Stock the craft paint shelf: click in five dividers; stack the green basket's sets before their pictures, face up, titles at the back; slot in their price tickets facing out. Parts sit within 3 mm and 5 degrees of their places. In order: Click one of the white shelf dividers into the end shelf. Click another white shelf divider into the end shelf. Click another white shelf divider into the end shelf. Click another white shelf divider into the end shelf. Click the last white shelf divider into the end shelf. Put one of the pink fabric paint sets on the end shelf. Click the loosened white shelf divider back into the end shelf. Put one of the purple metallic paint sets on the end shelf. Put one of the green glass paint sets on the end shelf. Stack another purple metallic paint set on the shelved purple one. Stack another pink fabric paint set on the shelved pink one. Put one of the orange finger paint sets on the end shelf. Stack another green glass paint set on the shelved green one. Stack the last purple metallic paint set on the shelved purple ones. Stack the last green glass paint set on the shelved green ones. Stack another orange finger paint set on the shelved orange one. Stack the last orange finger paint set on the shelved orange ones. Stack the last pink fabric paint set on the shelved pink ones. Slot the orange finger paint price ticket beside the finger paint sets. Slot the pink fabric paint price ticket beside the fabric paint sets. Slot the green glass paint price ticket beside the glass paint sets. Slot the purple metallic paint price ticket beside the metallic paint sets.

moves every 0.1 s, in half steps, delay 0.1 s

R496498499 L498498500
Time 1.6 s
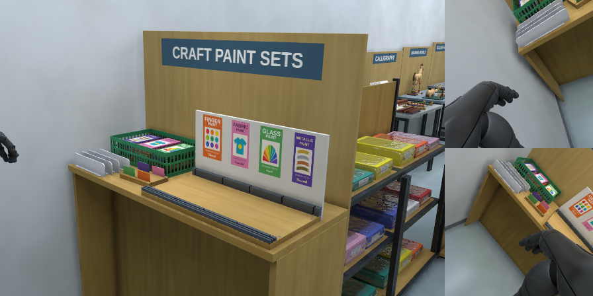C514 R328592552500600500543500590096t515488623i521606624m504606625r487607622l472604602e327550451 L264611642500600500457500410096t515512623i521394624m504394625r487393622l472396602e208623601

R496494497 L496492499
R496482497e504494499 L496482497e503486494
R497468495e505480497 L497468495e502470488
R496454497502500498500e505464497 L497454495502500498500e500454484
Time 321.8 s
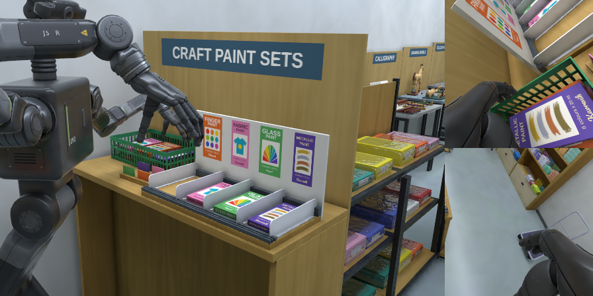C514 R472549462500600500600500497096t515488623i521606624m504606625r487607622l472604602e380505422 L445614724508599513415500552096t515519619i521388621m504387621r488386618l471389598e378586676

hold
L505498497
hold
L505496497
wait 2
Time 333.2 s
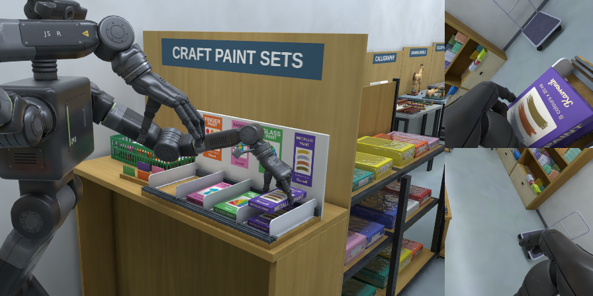C514 R472549461500600500600500497096t515488623i521606624m504606625r487607622l472604602e380505422 L546625574511599512426500568062t515507625i516405626m506455562r490457556l477458551e453592613

L500526502
L497526504
L495526503
L495524503
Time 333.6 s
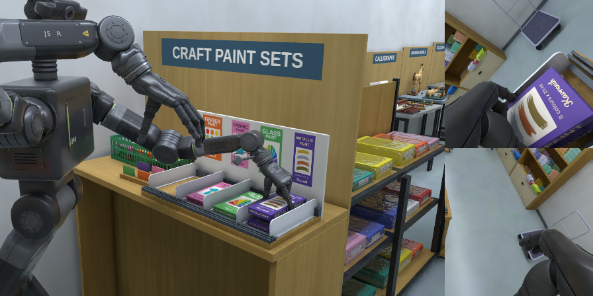C514 R472549461500600500600500497096t515488623i521606624m504606625r487607622l472604602e380505422 L546631574511599512426500568062t515507625i516405626m506455562r490457555l477458551e452593612

L497520504
L497514504
L498508502
hold
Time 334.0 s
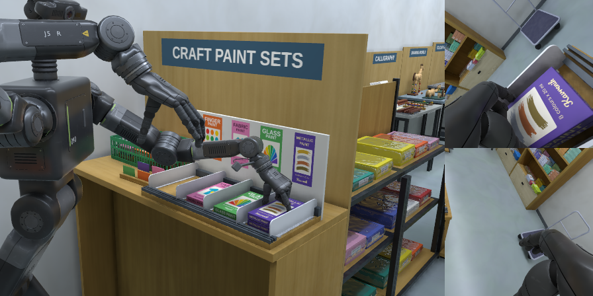C514 R472549461500600500600500497096t515488623i521606624m504606625r487607622l472604602e380505422 L546635574512599512426500568062t515507625i516405626m506455562r490457556l477458551e451595612

Lt501486503
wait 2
Lt500492502i500508501
Lt499500500i500499500
Lt499501500
Li500499500
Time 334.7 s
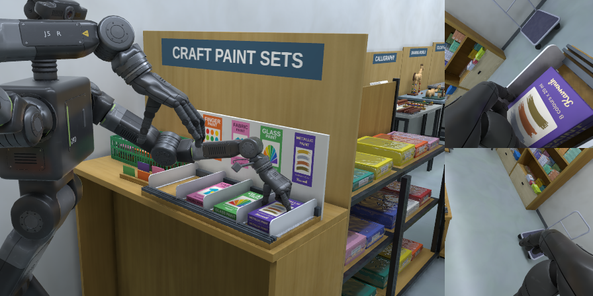C514 R472549461500600500600500497096t515488623i521606624m504606625r487607622l472604602e380505422 L546635574512599512426500568065t515509624i516403626m506455562r490457555l477458551e451595612

Lt500501499i500499500
hold
hold
Lt500500501
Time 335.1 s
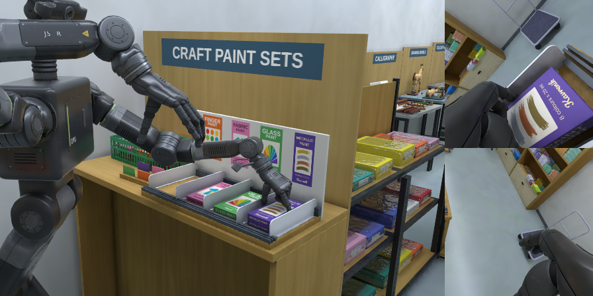C514 R472549461500600500600500497096t515488623i521606624m504606625r487607622l472604602e380505422 L546635574512599512426500568066t515509623i515401626m506455562r490457556l477458551e451595612

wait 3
L498496502
L498494502
L500490502
L499486504
L498478502i500499500m500500501r500501501l500500501
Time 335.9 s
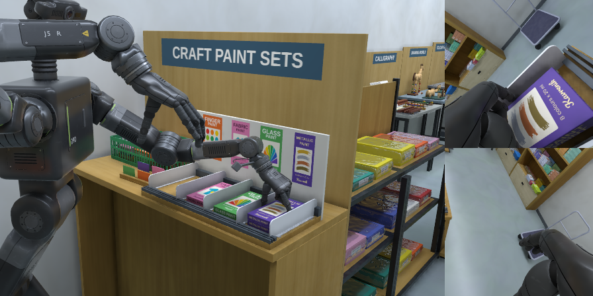C514 R472549461500600500600500497096t515488623i521606624m504606625r487607622l472604602e380505422 L546635574511599512426500568066t515509624i515401626m506455562r490457555l477458551e451595612

L498468502i500497499m500501505r500502504l501502503
L498454502i500497499
L497440504t500501500i500497499m500500506l501503503
L498434502m500500505r500500502l501502503
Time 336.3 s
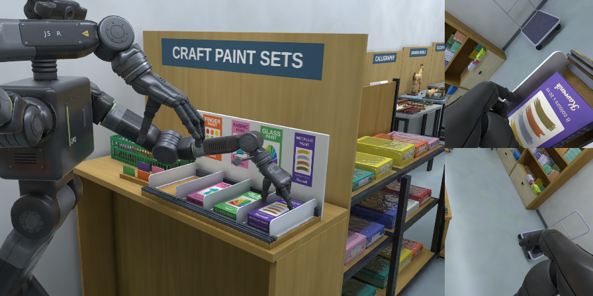C514 R472549461500600500600500497096t515488623i521606624m504606625r487607622l472604602e380505422 L545629574512599512426500568066t515509624i515399625m506456566r490458559l478460554e452594612

L498442502m500500505r500500502
L500460502m500501504
L498480502m500500503r500500502l501500502
Lm500500502r500500502
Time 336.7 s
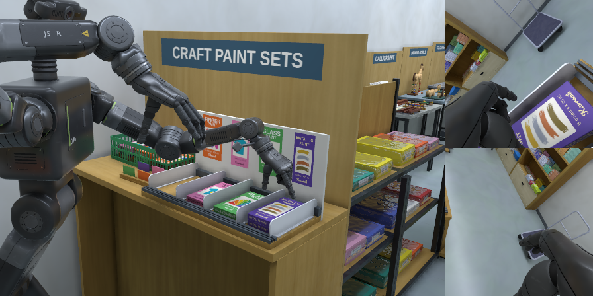C514 R472549461500600500600500497096t515488623i521606624m504606625r487607622l472604602e380505422 L546618575512599512426500568068t515510624i515397625m506456572r490459561l479462556e454590613

Lr500500502
Lr500500502l500500501
Lr500500502
Lt500503499i500496499m500499504r500500502
Lt500511495i502487494m499490521r500500513l500499504
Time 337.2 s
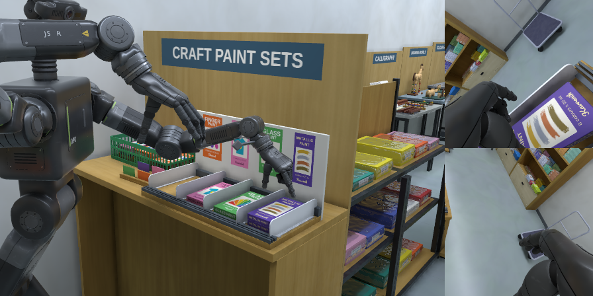C514 R472549461500600500600500497096t515488623i521606624m504606625r487607622l472604602e380505422 L545618574511599512426500568068t515510624i515397625m506456574r490459564l479462559e454590613

Lt500520489i504480488m497458539r498481540l500495527
Lt498522485i505481487m498427532r495441548l495464546
Lt499517487i504484488m499428514r496420529l490424529
Lt500508492r500427501l488422502
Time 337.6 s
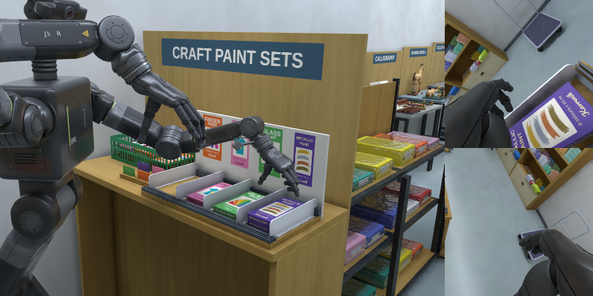C514 R472549461500600500600500497096t515488623i521606624m504606625r487607622l472604602e380505422 L545618574512599512426500568096t514531612i520377613m504404616r487426613l474447599e454590613

Lt501503496m500478493l496449482
Lr502485492l501481484
Lt501498501i500504503m500500501r500502502l504502502
L495494505t500493507i500507505m500509507r500508507l504505505
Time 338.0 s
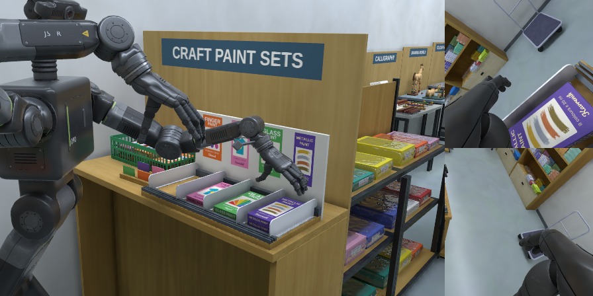C514 R472549461500600500600500497096t515488623i521606624m504606625r487607622l472604602e380505422 L546618574512599512426500568096t515536606i521370608m504370609r488370605l469378587e454590613

L489488509t500489510m500511509r500510509l502504504
L471484518t500490508i500506504m500505504r500505504l501502502
L451484532t500498501i500504504m500504503r500504502l500501501
L423488548500498500500t500501499i500504503r500502501
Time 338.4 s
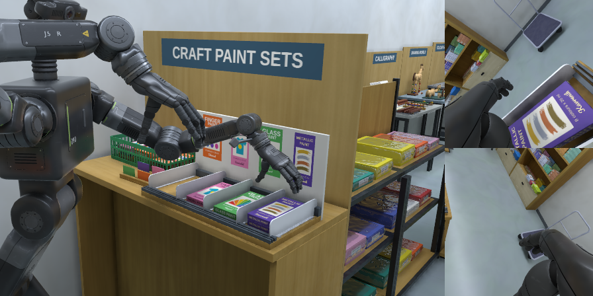C514 R472549461500600500600500497096t515488623i521606624m504606625r487607622l472604602e380505422 L542616576512599512426500568096t515526616i521378613m504380617r488379613l472384593e453591615

L403492561498496500500t500501499i500503503
L388498569
L383502571498498500500t500497502
L381504573500498500500t500495502i500504502m500502500
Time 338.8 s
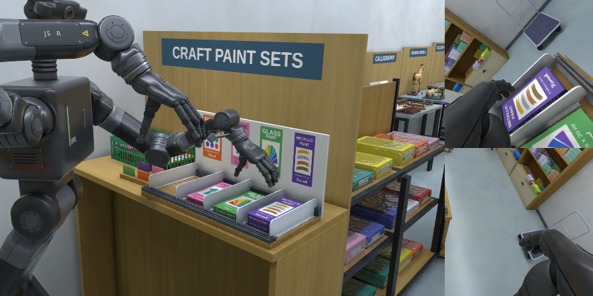C514 R472549462500600500600500497096t515488623i521606624m504606625r487607622l472604602e380505422 L523615588513598512425502566096t515526615i521381617m504382618r488381614l472384594e441601629

L381504573500496502500t500499501i500501500m500499500
L381504573500496502500m500499500
L383504571m500499500e393514572
L396504565498498502500
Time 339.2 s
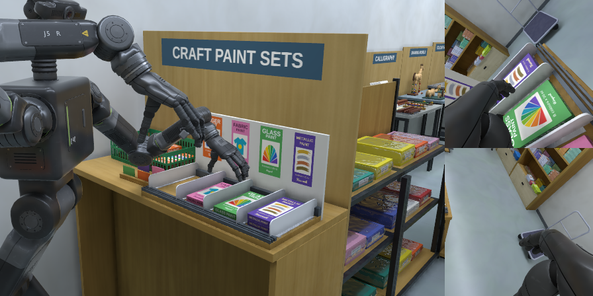C514 R472549462500600500600500497096t515488623i521606624m504606625r487607622l472604602e380505422 L500615602513598512424502564096t515524616i521383617m504381618r488381614l472384594e422607646

L410502554498498502500
L436502540
L460502527500498502500
L482500514
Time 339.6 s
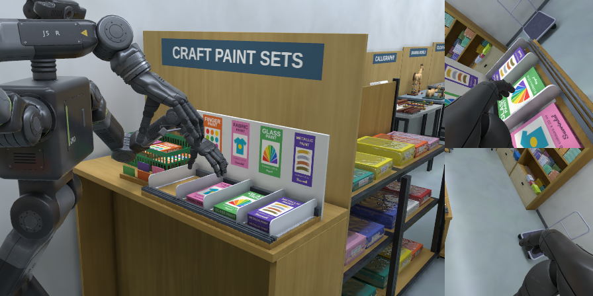C514 R472549462500600500600500497096t515488623i521606624m504606625r487607622l472604602e380505422 L483616612513599511423503564096t515525616i521383617m504382618r488381614l472384594e404607657

hold
hold
hold
hold
